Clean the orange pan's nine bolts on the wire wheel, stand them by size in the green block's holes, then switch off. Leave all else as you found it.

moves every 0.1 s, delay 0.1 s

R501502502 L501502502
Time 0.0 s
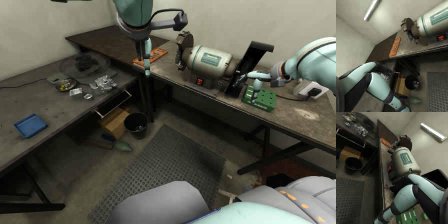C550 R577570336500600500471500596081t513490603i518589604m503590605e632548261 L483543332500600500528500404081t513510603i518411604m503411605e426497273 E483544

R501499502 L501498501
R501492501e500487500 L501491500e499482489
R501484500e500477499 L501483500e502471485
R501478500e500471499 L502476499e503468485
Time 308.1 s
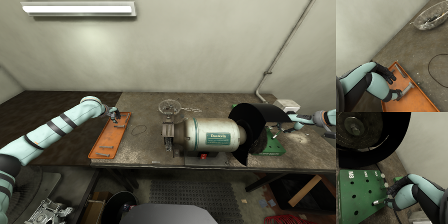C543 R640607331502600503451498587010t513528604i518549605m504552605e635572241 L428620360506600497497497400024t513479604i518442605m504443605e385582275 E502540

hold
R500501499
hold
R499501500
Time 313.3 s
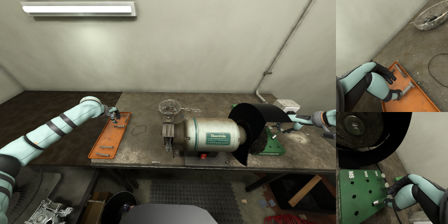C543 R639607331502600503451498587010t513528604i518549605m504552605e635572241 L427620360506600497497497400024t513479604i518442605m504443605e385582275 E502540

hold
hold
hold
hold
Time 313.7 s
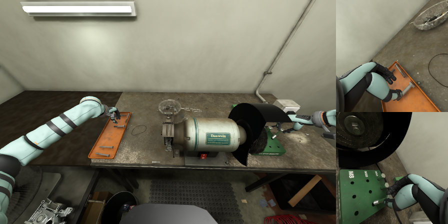C543 R639607331502600503451498587010t513528604i518549605m504552605e635572241 L427620360506600497497497400024t513479604i518442605m504443605e385582275 E502540

hold
hold
hold
hold
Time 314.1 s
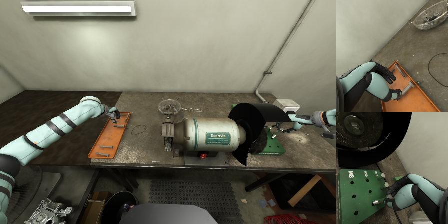C543 R639607331502600503451498587010t513528604i518549605m504552605e635572241 L427620360506600497497497400024t513479604i518442605m504443605e385582275 E502540

hold
hold
hold
hold
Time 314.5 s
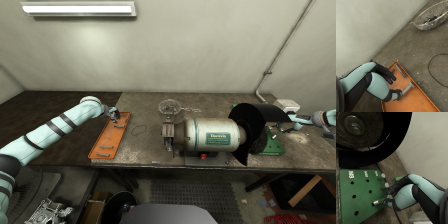C543 R639607331502600503451498587010t513528604i518549605m504552605e635572241 L427620360506600497497497400024t513479604i518442605m504443605e385582275 E502540

hold
hold
hold
hold
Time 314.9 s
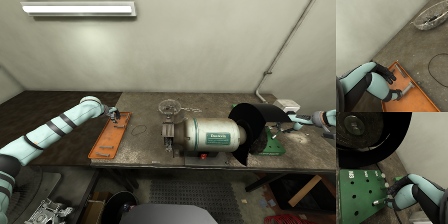C543 R639607331502600503451498587010t513528604i518549605m504552605e635572241 L427620360506600497497497400024t513479604i518442605m504443605e385582275 E502540

R502503500 L500504499t500498500i500502500
R503505500 L501509499t500497500
R502505499 L501516499499499500500t500492499i500505499m500501500
R501505499 L500521499t500499500i500501500m500499501
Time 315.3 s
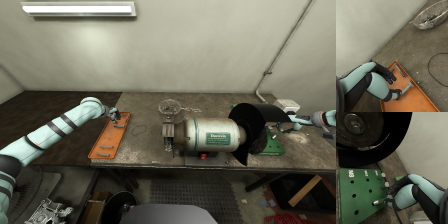C543 R640608332502600503451498587010t513528604i518549605m504552605e634572241 L428622360506600497497497400023t513478604i518444605m504443605e385583275 E502540

R500504499 L500520499t500495499i500504499m500502500
R500504499 L500517500t500502500i500499500m500502500
R500505499 L501514499
R500506499 L501511499
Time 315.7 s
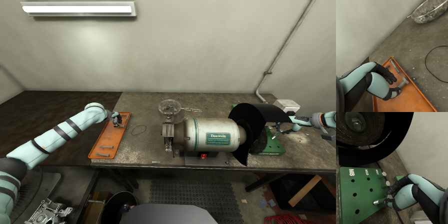C543 R640610331502600503451498587010t513528604i518549605m504552605e634573241 L427630360506600496498496400016t513474604i518447605m504444605e387587274 E502540

L500508499
L499505499
L500503499
hold
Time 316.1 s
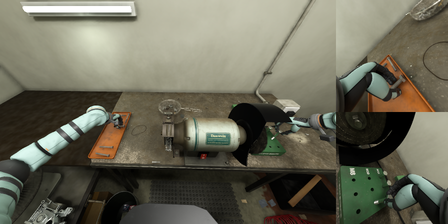C543 R640611331502600503451498587010t513528604i518549605m504552605e634574241 L428633360506600496498497400019t513476604i518445605m504445605e387588274 E502540

Lm500500501
hold
L500502499
hold
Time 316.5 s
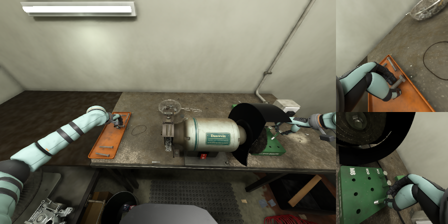C543 R640611331502600503451498587010t513528604i518549605m504552605e634574241 L428633360506600497498497400019t513476604i518445605m504445605e387589274 E502540

Lt500499500i500501500m500501501
Lt500496500i500504500m500504500
hold
Li500504500m500504500
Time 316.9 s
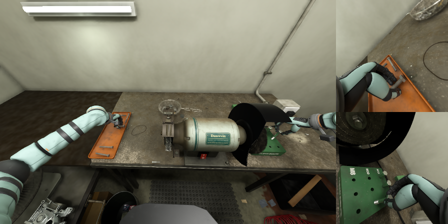C543 R640611331502600503451498587010t513528604i518549605m504552605e634574241 L428633360506600497498497400017t513475604i518446605m504446605e387589274 E502540

Lt500497500i500504500m500504500
Lt500497500i500504500
Lt500497500i500504500m500504500
Lt500501500m500499500
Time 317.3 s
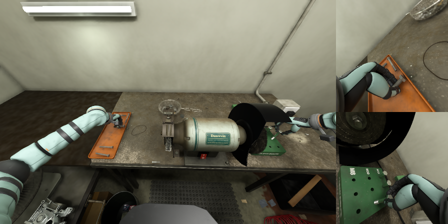C543 R640611331502600503451498587010t513528604i518549605m504552605e634574241 L428633360506600497498497400009t513472604i518451605m504451605e387589274 E502540

Lt500496499i500503499m499500500
Lt501490496i500505497m500501499
Rt501510497i500498500 Lt501485495i499508497m500504499
hold
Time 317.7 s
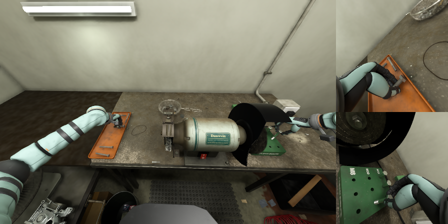C543 R640611331502600503451498587010t513528604i518549605m504552605e634574241 L428633360506600497498497400007t513471604i518452605m503452604e387589274 E502540

Li499508497m500504499
hold
hold
hold
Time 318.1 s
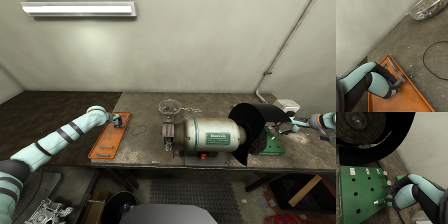C543 R640611331502600503451498587010t514529604i518550605m504552605e634574241 L428633360506600497498497400005t513470604i517452605m503452604e387589274 E502540

hold
L500501499
L500499499
L500494499
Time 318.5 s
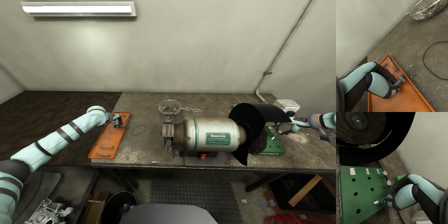C543 R640611331502600503451498587010t514529604i518550605m504552605e634574241 L428633360506600497498497400005t513470604i517452605m503452604e387589274 E502540

Rt499509497i500497499 L500489500
L500484500
L500482499
L500485499
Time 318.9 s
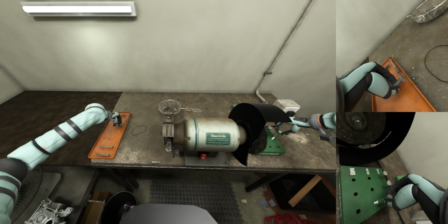C543 R640611331502600503451498587009t514529604i518549605m504552605e634574241 L428629360506600496498497400005t513470604i517452605m503452605e386586274 E502540

L500489500
L500494500
hold
hold
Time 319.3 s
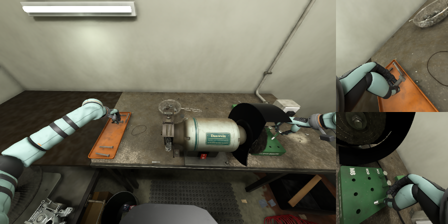C543 R640611331502600503451498587009t514529604i518549605m504552605e634574241 L428623360506600496498497400005t513470604i517452605m503452605e385584275 E502540

hold
hold
hold
hold
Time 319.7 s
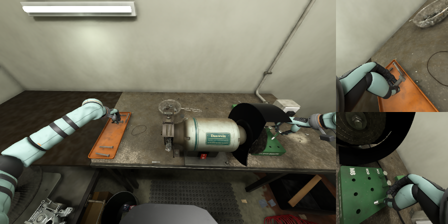C543 R640611331502600503451498587009t514529604i518549605m504552605e634574241 L428623360506600496498497400005t513470604i517452605m503452605e385584275 E502540

hold
hold
Rt498509497
Lm501505498
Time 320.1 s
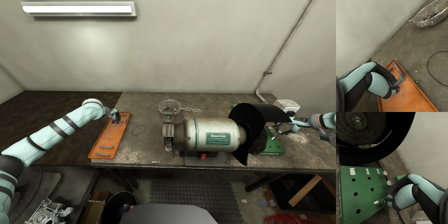C543 R640611331502600503451498587009t514529604i518549605m504552605e634574241 L428623360506600496498497400005t513470604i517452605m503452605e386584275 E502540

hold
hold
hold
hold
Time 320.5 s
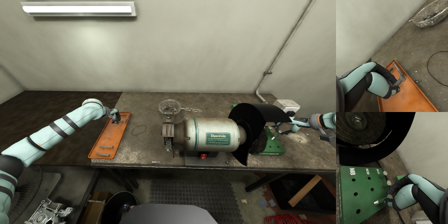C543 R640611331502600503451498587009t513529604i518549605m504552605e634574241 L428623360506600496498497400005t513470604i517452605m504452605e386584275 E502540

hold
hold
hold
hold
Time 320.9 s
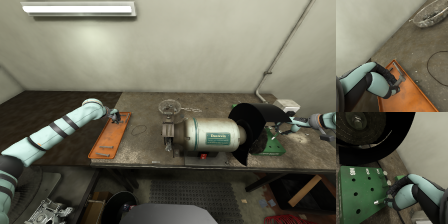C543 R640611331502600503451498587009t513529604i518549605m504552605e634574241 L428623360506600496498497400005t513470604i517452605m504452605e386584275 E502540

hold
hold
hold
hold
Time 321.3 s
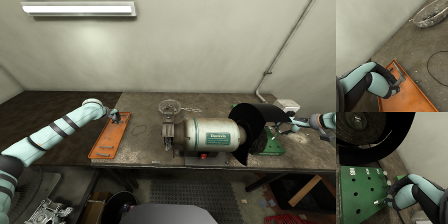C543 R640611331502600503451498587009t513529604i518549605m504552605e634574241 L428623360506600496498497400005t513470604i517452605m504452605e386584275 E502540

hold
hold
hold
hold
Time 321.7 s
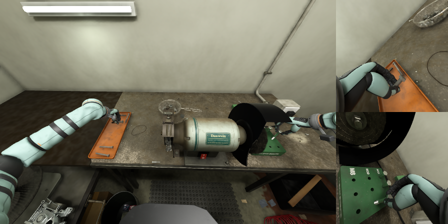C543 R640611331502600503451498587009t513529604i518549605m504552605e634574241 L428623360506600496498497400005t513470604i517452605m504452605e386584275 E502540

hold
hold
hold
hold
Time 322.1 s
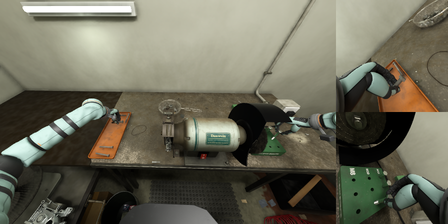C543 R640611331502600503451498587009t513529604i518549605m504552605e634574241 L428623360506600496498497400005t513470604i517452605m504452605e386584275 E502540

hold
hold
hold
hold
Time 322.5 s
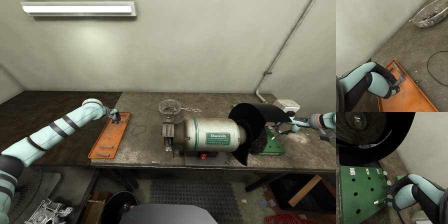C543 R640611331502600503451498587009t513529604i518549605m504552605e634574241 L428623360506600496498497400005t513470604i517452605m504452605e386584275 E502540

hold
hold
hold
hold
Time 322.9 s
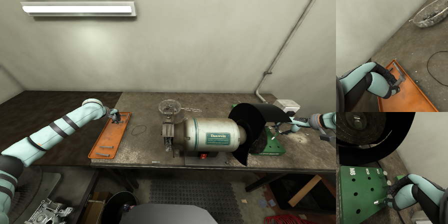C543 R640611331502600503451498587009t513529604i518549605m504552605e634574241 L428623360506600496498497400005t513470604i517452605m504452605e386584275 E502540

R500504499501500499500 L502500497500503500500
R500507499 L505499494501506500500
R499509498501500499500 L508498489501512500500
R499510498502500499500 L512497485501517500500
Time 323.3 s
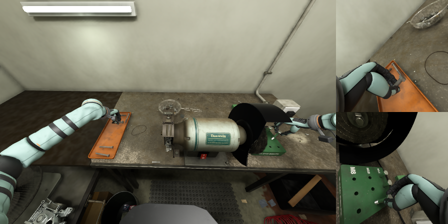C543 R640612331503600504451498587009t513529604i518549605m504552605e634575241 L429623359506600497494497400005t513470604i517452605m504452605e385584274 E502540

R500509499 L515496482501521500500
R500507499 L516496480501524500500
L517495479501525500500
L517495479501526500500
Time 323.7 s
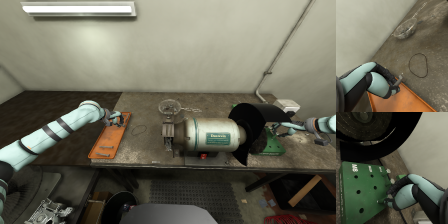C543 R640616331504600505451497587009t513529604i518549605m504552605e633577240 L435621352504600497464499407005t513470604i517452605m504452605e382582271 E502540

L517495479501526500500t501488496m500505497
L517495479500525500500e498496500
L517495478500525500500
L517496478501526500500
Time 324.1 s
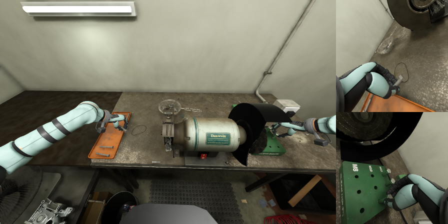C543 R640616331504600505451497587009t513529604i518549605m504552605e633577240 L442619342502600497431500428005t513470604i517452605m504453604e381581269 E502540

L517495479501526500500
L518495479501526500500
L518495479501526500500
L517495479501525500500
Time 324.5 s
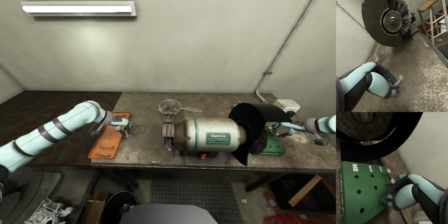C543 R640616331504600505451497587009t513529604i518549605m504552605e634577240 L450616333501600498409500459005t513470604i517453605m504453604e382581270 E502540

L517496479501525501500
L517497480502525502500
L516497483504524504500
L515498485506523506500
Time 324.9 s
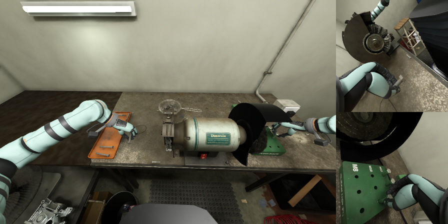C543 R640616331504600505451497587009t513529604i518549605m504552605e634577240 L457614325499600501400499497005t513470604i517453605m504453604e384581274 E502540

L515498486508522507500
L514499487509521508500
L514500488510521508500e511495516
L513500488510521508500e513496516
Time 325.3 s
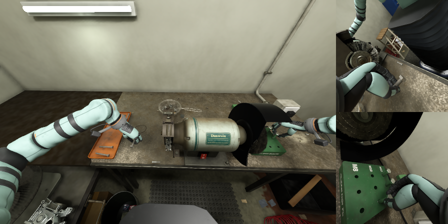C543 R640616331504600505451497587009t513529604i518549605m504552605e633577240 L463613319491599515405487530005t513470604i517453605m504453604e388581280 E502540

L513500488510522508500i500507498
L513500488510522508500
L513500488510521509500
L513500488510521509500
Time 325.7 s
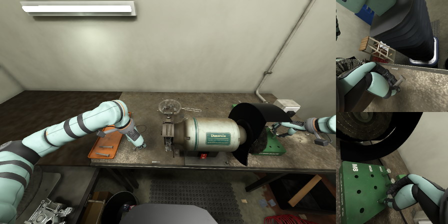C543 R640616331504600505451497587009t513529604i518549605m504552605e633577240 L469613315487593534423469555005t513470604i517452605m504453604e393581286 E502540

L512500488510521508500
L512501488510521508500
L512501488510521508500
L512500488510521508500
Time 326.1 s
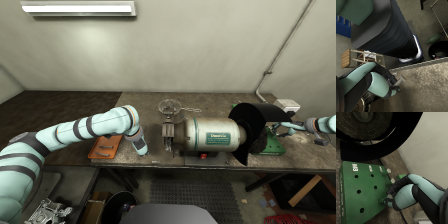C543 R640616331504600505451497587009t513529604i518549605m504552605e633577240 L474612310489585552449451570005t513470604i517453605m504453604e400579292 E502540

L512500488510521508500e518491515
L511501489510521508500e519493514
L511501488510521508500e519491514
L512501489511521508500e521489514
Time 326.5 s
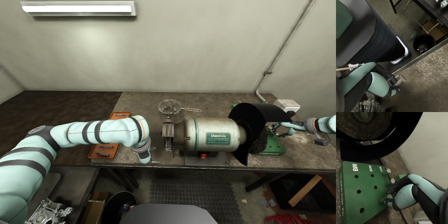C543 R640616331504600505451497587009t513529604i518549605m504552605e633577240 L479612306499575567479435573005t513470604i517452605m504453604e407578297 E502540

L515501491512517507500e524490514
L518502492512513505500e527490514
L520502495512508502500e528491513
L520501497512504500500e527492512
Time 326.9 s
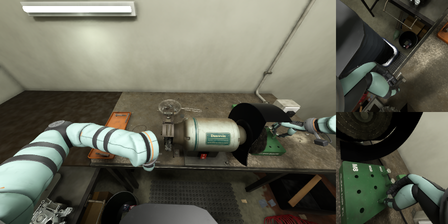C543 R640616331504600505451497587009t513529604i518549605m504552605e633577240 L487611303511562578505421562005t513470604i517452605m504453604e418578302 E502540

L516500499510501499500
L512500501507500499500
L507500501504500499500
L502500501
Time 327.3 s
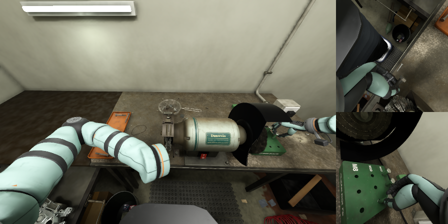C543 R640616331504600505451497587009t513529604i518549605m504552605e633577240 L494611303514549586507413549005t513470604i517452605m504453604e427577305 E502540

hold
hold
hold
Lm500504498
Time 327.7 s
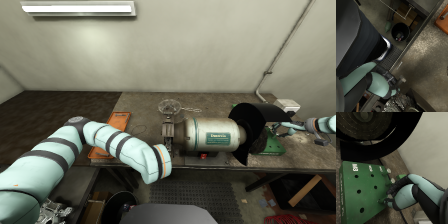C543 R640616331504600505451497587009t513529604i518549605m504552605e633577240 L495610303514548586506412548005t513470604i517452605m504453604e428577305 E502540

hold
hold
hold
hold
